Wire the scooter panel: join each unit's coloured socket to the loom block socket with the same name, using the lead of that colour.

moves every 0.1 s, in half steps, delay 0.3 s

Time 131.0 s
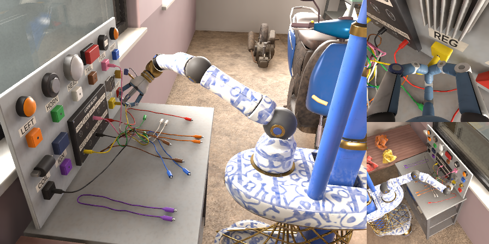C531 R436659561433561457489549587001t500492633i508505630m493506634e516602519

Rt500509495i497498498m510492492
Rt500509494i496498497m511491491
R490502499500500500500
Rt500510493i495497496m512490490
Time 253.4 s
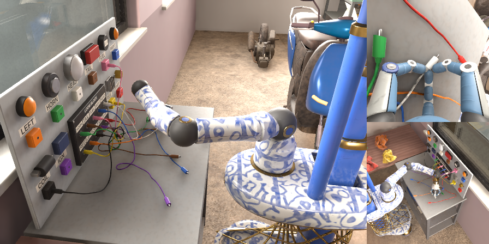C531 R484681556535585539593476471010t500487631i515510630m495505632e503631461

R502486501
R502476501
R500470500t500504499i497498499m504496497
R500468500t500504498i497498498m505496496e502490501
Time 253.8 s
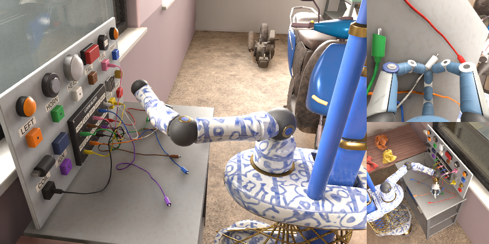C531 R484680556536585539592474472008t500487632i513508631m495504632e503630462

R500470500t500505497i496498498m506495495
R500480500t500506497i496498498m507494494
Rm508494494
Rt500507497i497498499m508493493
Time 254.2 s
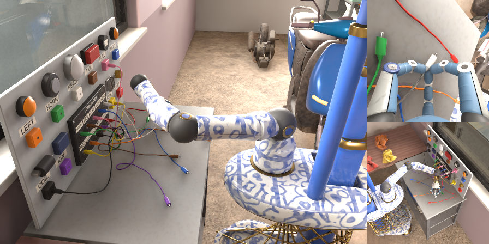C531 R484674556536585539592474472006t500487632i511507629m495505632e503628462

Rt500507496i496497498m509492492
Rt500508495i495497497m510491491
R500498500t500508495i494497497m511491490
R503488499
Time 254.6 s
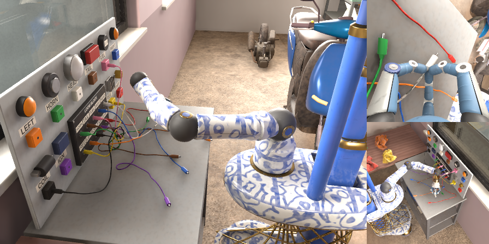C531 R484673556536585539592473472003t500489632i509505629m495505633e503627462

R506472494
R511448481496496501500
R512428466490490503500
R513418452480478508500e527426467
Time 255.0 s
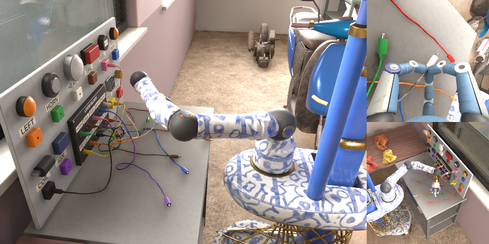C531 R485670556536585539592473472002t500489632i508504629m495506633e504626462

R511418438469466510500t500509494i494497496m513490489e535412468
R509422431464458513500t500510493i492496494m514489487
R506428428463454515500t500511492i491495493m516488485
R503432425466452518500t500512492i490495493m516488485
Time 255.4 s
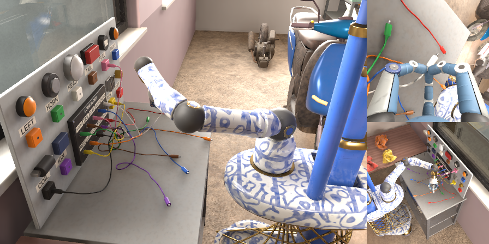C531 R487654545526591531597476490002t500489632i508504629m495506633e509611455

R500436422467452520500i489496493
R496440420470450523500e570420482
R494444421472450524500
R489448418475450527500t500512491m517487484
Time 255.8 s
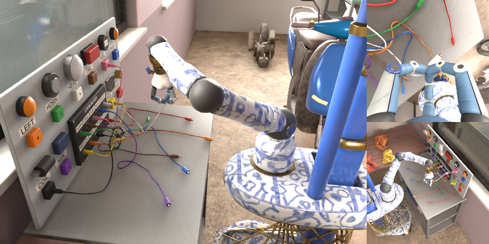C531 R487640529505599513595491529000t500491632i508502629m496506633e522590450

R484448418477450530500
R478450418480450533500i489497492
R471454420484452534500e564460499
R462458423485454537500t500512491e554468502
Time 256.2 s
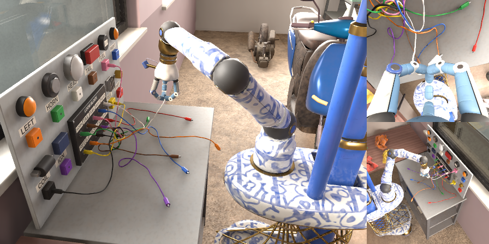C531 R484628511484598494577517561000t500491632i508502629m496506633e538575447

R449464429488454540500
R434470441491454543500
R421476453493456544500i488496492
R409482470494458547500t500512491e487486544
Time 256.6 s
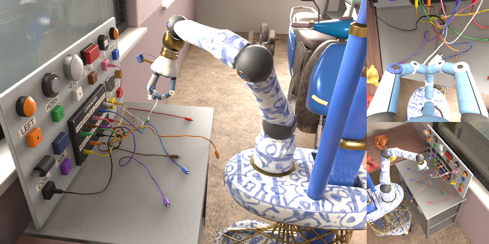C531 R475619494463590475544540580000t500492633i508502629m497506634e551568447

R401488486496464547500m517486483e462500546
R393494498497472539500e440516544
R392498506498482529500e425530539
R401502510500490517500e425538531
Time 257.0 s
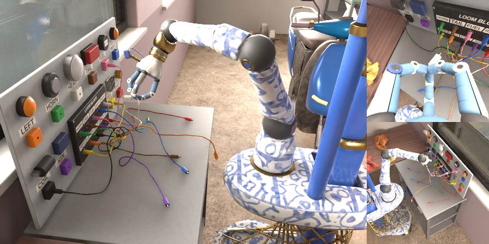C531 R456614486447574458503551586000t500492633i508502629m497506634e548565456

R418502511
R444502508
R466502507
R483502505
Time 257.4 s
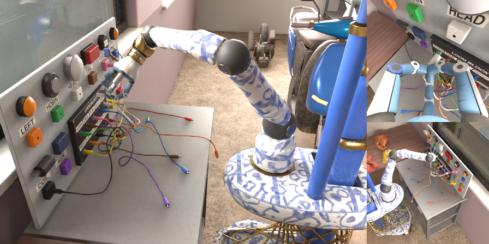C531 R436614487442567452488550585000t500492633i508502629m497506634e533572463

hold
hold
R500500500499500502500
hold
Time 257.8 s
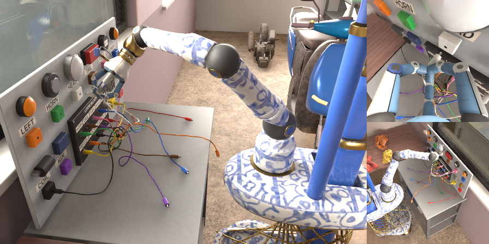C531 R431614488442566453488551585000t500492633i508502629m497506634e530574465

hold
hold
hold
hold
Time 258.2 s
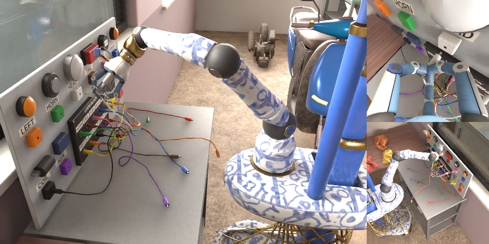C531 R431614488441566452488551585000t500492633i508502629m497506634e530574465

hold
hold
hold
hold
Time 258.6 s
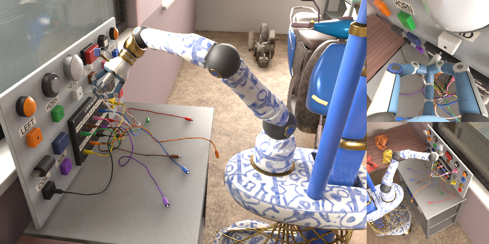C531 R431614488441566452488551585000t500492633i508502629m497506634e530574465

hold
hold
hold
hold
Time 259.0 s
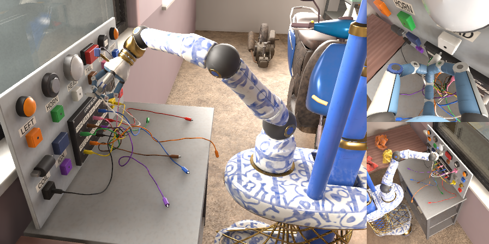C531 R431614488441566453488551585000t500492633i508502629m497506634e530574465

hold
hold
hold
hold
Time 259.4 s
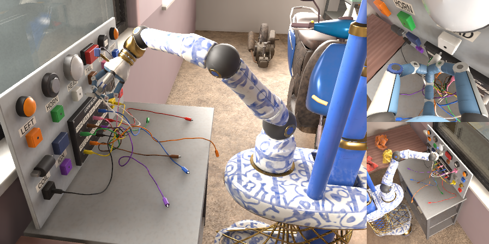C531 R431614488441566453488551585000t500492633i508502629m497506634e530574465

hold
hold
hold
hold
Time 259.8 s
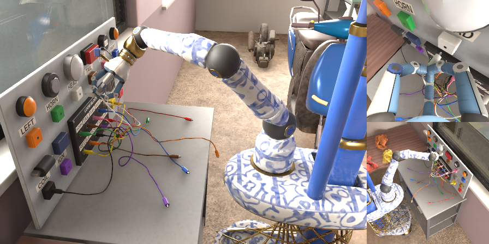C531 R431614488441566453488551585000t500492633i508502629m497506634e530574465

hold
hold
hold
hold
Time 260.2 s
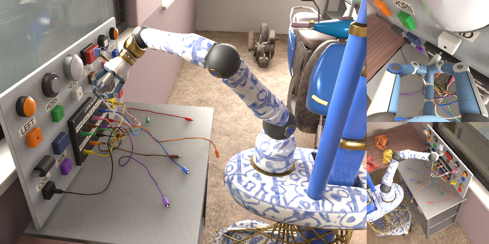C531 R431614488441566453488551585000t500492633i508502629m497506634e530574465

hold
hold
R495498502498498495500
R490496503497498490500
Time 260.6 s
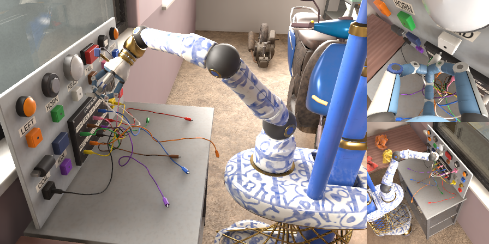C531 R431614488441566453488551585000t500492633i508502629m497506634e530574465

R488496504497498490500
R489496502496496492500
R489498502
R491500501
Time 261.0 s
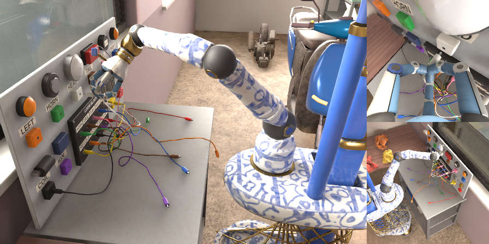C531 R430614488445568451489553584000t500492633i508502629m497506634e527576468

R494498500500500500500
R491500501500502500500
R491500501502508507500
R489500500503512516500
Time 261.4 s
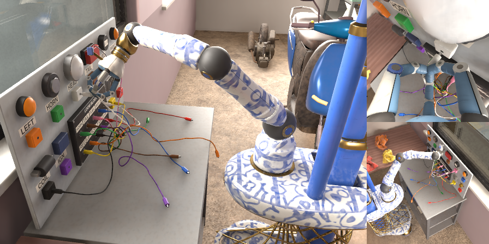C531 R428613488447568449489554584000t500492633i508502629m497506634e525578470

R489500500503516520500e523488464
R486500504503516520500e522490463
R485500501503514516500
R482502502500510511500
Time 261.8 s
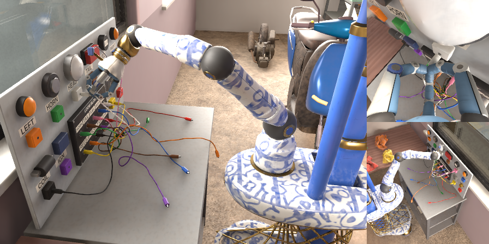C531 R426613489438564454491552585000t500492633i508501629m497506634e528576466

R483500505500506506500
R479500505
R479500505
R482500504
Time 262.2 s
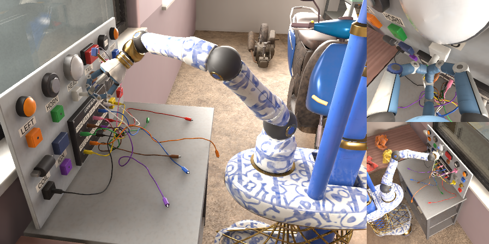C531 R425613489430559459493550586000t500492633i508501629m496506634e530575462

R489500502
R498500499
R504500499
R507500498
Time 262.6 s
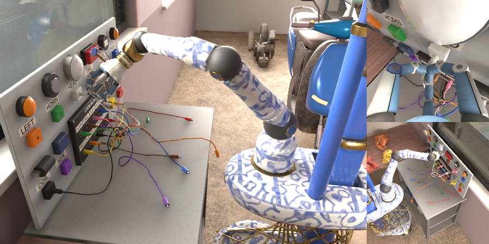C531 R425613489430559460493550586000t500491633i508501630m495506634e530575462

R506500500
hold
Rt500512491
hold
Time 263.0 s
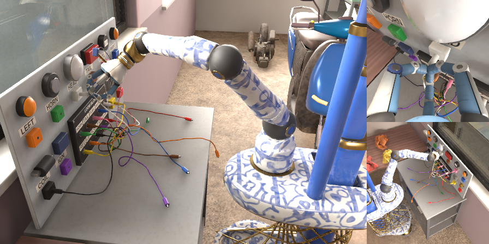C531 R425614489430559460493550586000t500492633i508501630m497506634e532574461

Rm517486483
Rt500508494i492498494m511490488
Rt500499498i499503500m499497495
Rt500493500i505506502m491502498
Rt500492501i505506503m489503499
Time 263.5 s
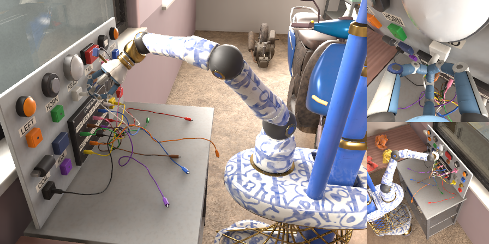C531 R426614489430559460493550586000t500492632i508501630m498507634e532574461

Rt500494501m489502500
Rm494500500
Rm498499500
hold
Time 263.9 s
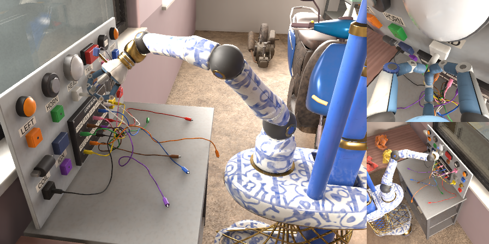C531 R426614489430559460493550586013t500485633i512507632m488509632e532574461

R502498501
R504498501
R515494501
R532488501
R558478504501504496500e548470485
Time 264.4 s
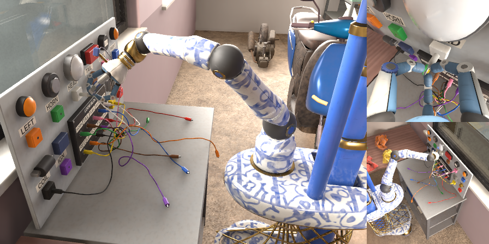C531 R426613489430559460493550586015t500484633i513507633m486508632e532573461

R583470506503508491500e567462479
R606468512507518479500e581464469
R617474522511526468500e577476457
R614494536513532464500e553494451
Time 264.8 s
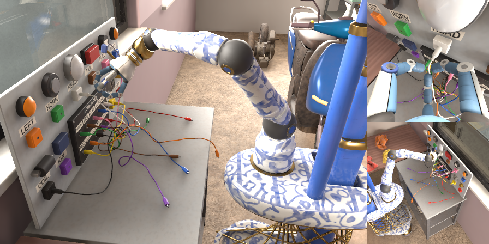C531 R438609490430561463497549587015t500484633i513507633m486508632e542567459

R605516550515536463500e525512447
R590540564516540461500
R575558571517540464500
R557574578518540466500
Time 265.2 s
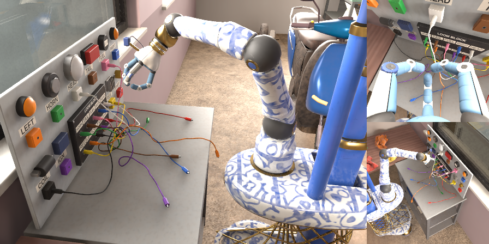C531 R462609497440578483526539588015t500484633i513507633m486508632e555565449

R547580578520542467500
R535588580524544468500
R527592580525544471500e419576476
R519594579526544475500e413588482
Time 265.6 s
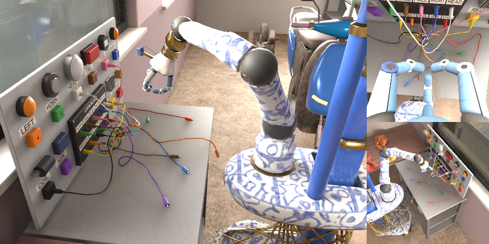C531 R474621512456590505554522581015t500484633i513507633m486508632e550570443

R511598578528542476500e412598490
R499600576529542478500e411610500
R485600578530540481500e411624513
R464598572527534484500
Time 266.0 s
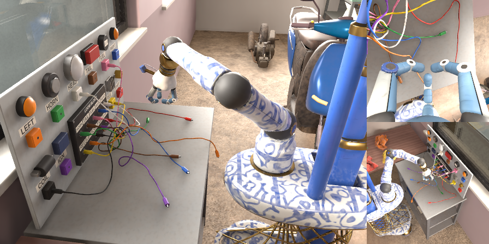C531 R480640529480593531579496561015t500484633i513507633m486508632e534585439

R447592566521524488500
R438574550510512495500
R441552534504504499500
R454532522
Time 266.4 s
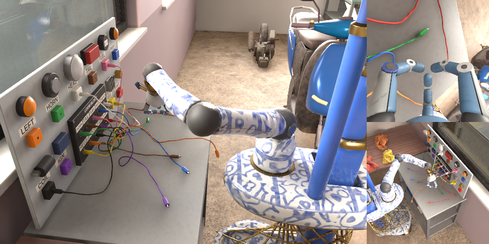C531 R474663546505586551590474534015t500484633i513507633m486508632e513613444

R468520512
R485510505
hold
hold
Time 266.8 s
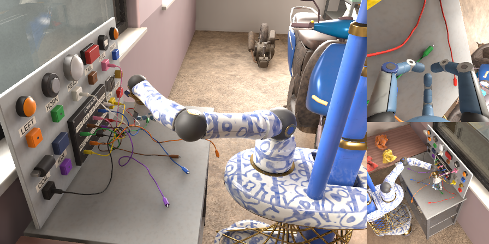C531 R465671552507585553591473532015t500484633i513507633m486508632e508620452

hold
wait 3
R498512512
R498526525
R499534527497500501500e488522521
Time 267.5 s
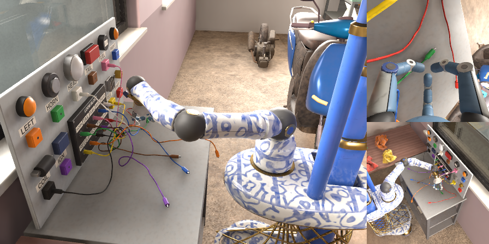C531 R464671552506585553591473532015t500484633i513507633m486508632e507620452

R499536521e490522518
R500532511e495516507
R501524504t500503500i497499500m502499500
R500516500t500505500i495498500m504498500
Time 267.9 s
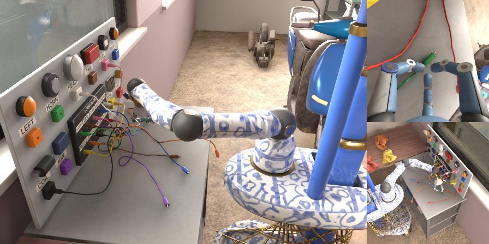C531 R464677556506585552591474532015t500484633i513507633m486508632e505624456

R501514498t500505500i499500500m504498500
R501516498t500505500m504498500
Rt500505500i500500501m504497500
R500514500t500499500i500501501m504497500
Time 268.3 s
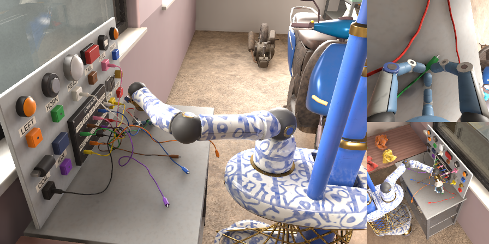C531 R464680557506585553591474532011t500488633i513507632m488507632e505625457

Ri501500501m504497500
Rt500503498i497498499m503498497
R499510502t500505498i495497499m504497497
R499504502
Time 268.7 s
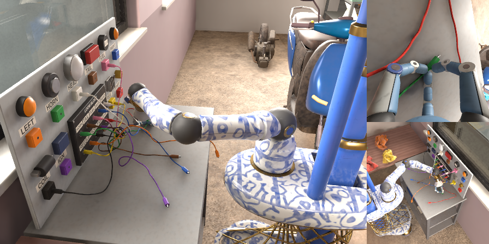C531 R464681557506585553591474532009t500490633i515509631m492505633e505625456

R501494503m503497497
R501486503
R502478501
R500472500t500504497i498499499m504496496
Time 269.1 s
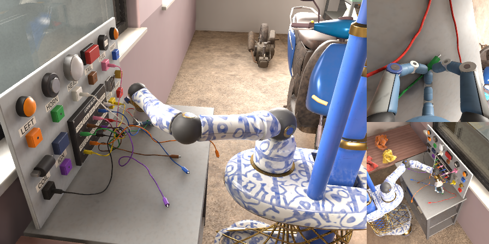C531 R464681557506585552591474532008t500491633i515508631m493505633e505625457

R498470499t500505497i498499499m505495496
R500470500i497499499m506495495
R500470500t500506497i497498499
R500480500m507494494
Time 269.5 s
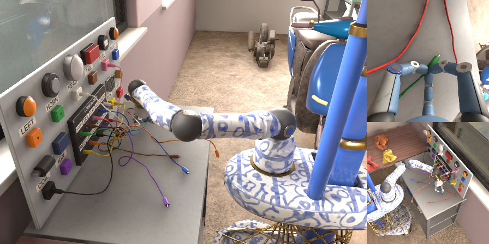C531 R464676557506585552591474532004t500492632i511506630m493506632e506622457

Rt500506497i498499499
hold
hold
hold
